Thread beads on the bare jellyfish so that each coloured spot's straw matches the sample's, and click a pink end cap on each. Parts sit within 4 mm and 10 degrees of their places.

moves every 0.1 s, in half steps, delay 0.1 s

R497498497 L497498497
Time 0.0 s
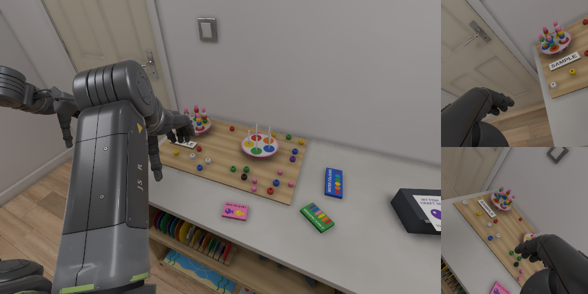C540 R466580337500600500514500599096t515488623i521606624m504606625r487607622l472604602e470567244 L387595387500600500485500401096t515512623i521394624m504394625r487393622l472396602e304561365

hold
Li501500500r500511501l500502501
Li502500500m501500500r500542494l502524507
Li502500500m502500500r502563467l506554496
Lr503550448l507560468
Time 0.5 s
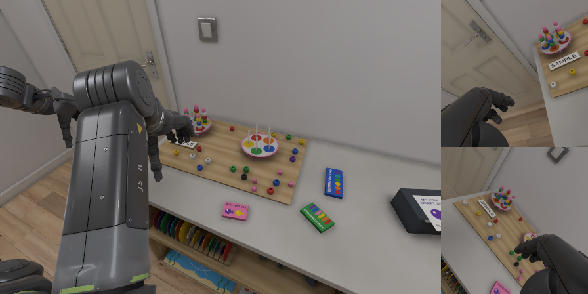C540 R466580337500600500515500599096t515488623i521606624m504606625r487607622l472604602e470567244 L387595387500600500485500401096t515512623i522395624m505394625r487424620l473412608e304561365

R499496499 Ll505537455
Ll501510465
Ll500500486
Lr500499495l500499494
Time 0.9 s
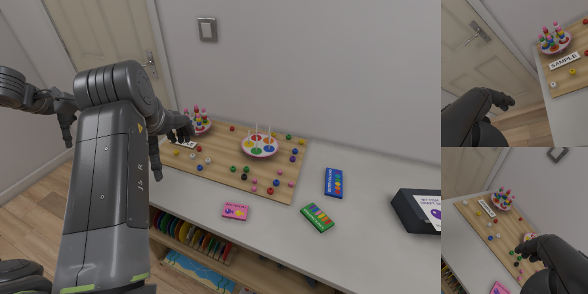C540 R466580337500600500515500599096t515488623i521606624m504606625r487607622l472604602e470567244 L387595387500600500485500401096t515512623i523394624m506394625r490461571l478462564e304561365

hold
Ri501500500r500489501l500498501
Ri502500500m501500500r500458494l502476507
Ri502500500m502500500r502437467l506446496
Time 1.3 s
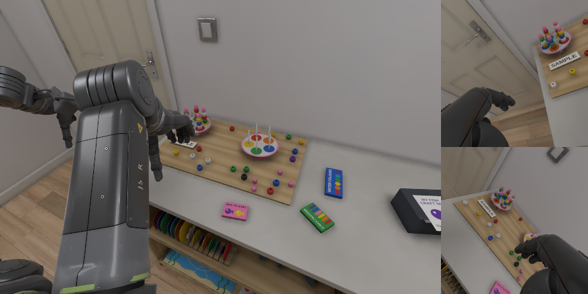C540 R466580337500600500515500599096t515488623i522605624m504606625r487599622l472602604e470567244 L387595387500600500485500401096t515512623i523394624m506394625r490460566l479461560e304561365

Rm502500500r503451448l507440468
Rl505463455
Rl501490465
Rl500500486
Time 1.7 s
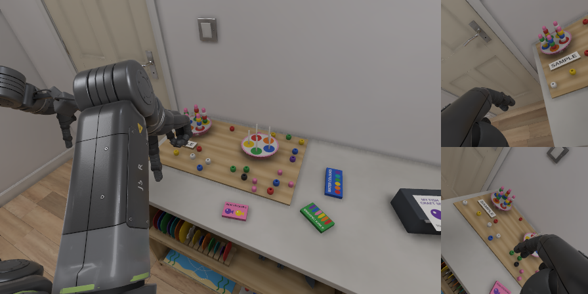C540 R466580337500600500515500599096t515488623i523606624m506606625r490540572l479538570e470567244 L387595387500600500485500401096t515512623i523394624m506394625r490460566l479461560e304561365

Rr500500495l500501494
B501498499
B503492497
B506483495
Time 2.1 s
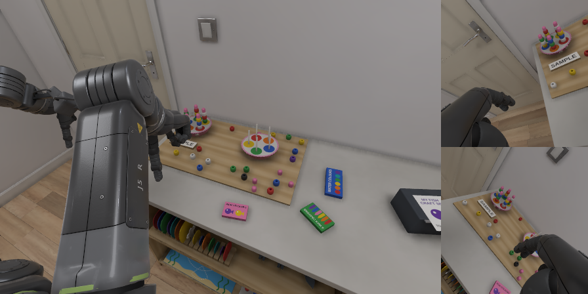C540 R467580337500600500515500599096t515488623i523606624m506606625r490540567l479539560e470567244 L387595387500600500485500401096t515512623i523394624m506394625r490460566l479461560e305561365

B509475493
B512467490
B515460487
L500498500 B517454485
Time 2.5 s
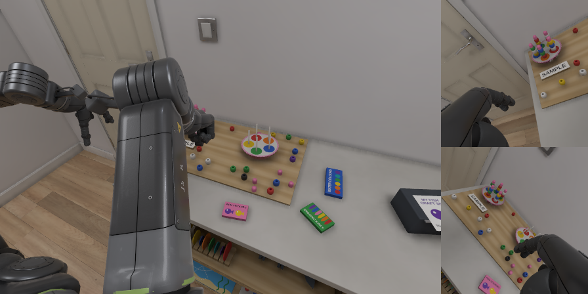C540 R481580336500600500517500598096t515488623i523606624m506606625r490540566l479539560e480568243 L403595388500600500483500402096t515512623i523394624m506394625r490460566l479461560e318561368

B518450485
B520446484
B521443482
B521441481
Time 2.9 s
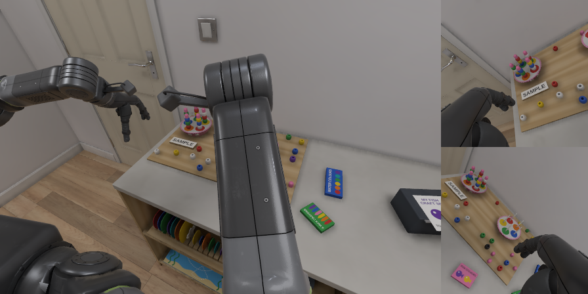C540 R509580334500600500522500598096t515488623i523606624m506606625r490540566l479539560e502568242 L433595390500600500478500402096t515512623i523394624m506394625r490460566l479461560e346561374

B521440481
B521441481
B521442482
B520445483
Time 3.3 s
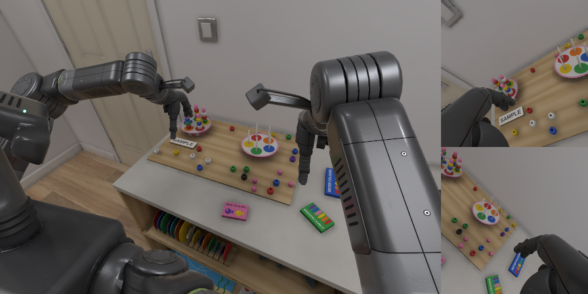C540 R540580330500600500528500596096t515488623i523606624m506606625r490540566l479539560e527567238 L468595390500600500472500404096t515512623i523394624m506394625r490460566l479461560e379561379

B519449484
B517455486
B515461488
B512467489
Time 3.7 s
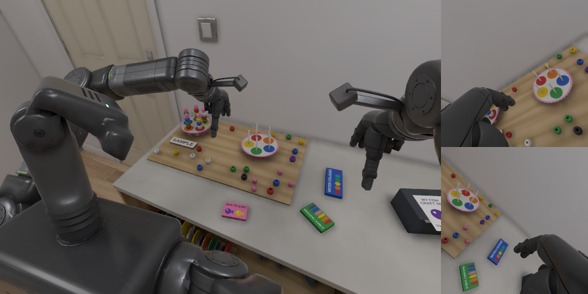C540 R566580325499600500532500595096t515488623i523606624m506606625r490540566l479539560e549567233 L497595388499600500468500405096t515512623i523394624m506394625r490460566l479461560e408561382

B509474491
B506482494
B504490497
hold
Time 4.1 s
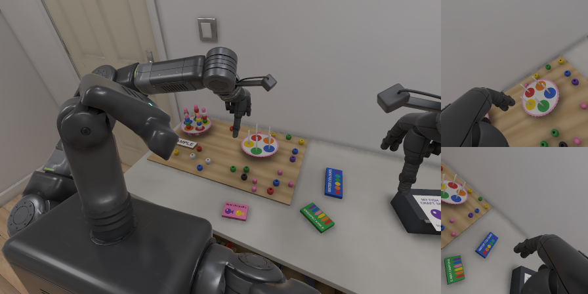C540 R578580322499600500535500594096t515488623i523606624m506606625r490540566l479539560e561567230 L510595387500600500465500406096t515512623i523394624m506394625r490460566l479461560e423561382

hold
hold
hold
hold
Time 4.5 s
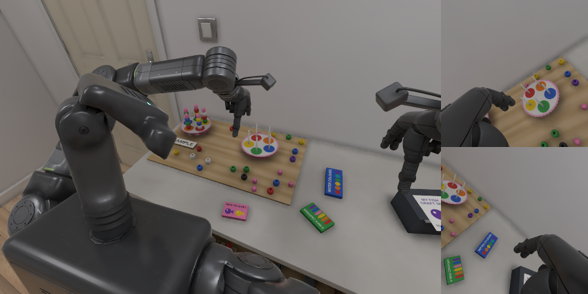C540 R577580322500600500535500594096t515488623i523606624m506606625r490540566l479539560e562567230 L509595387500600500465500406096t515512623i523394624m506394625r490460566l479461560e425561383

hold
hold
hold
R496498499 L496498499
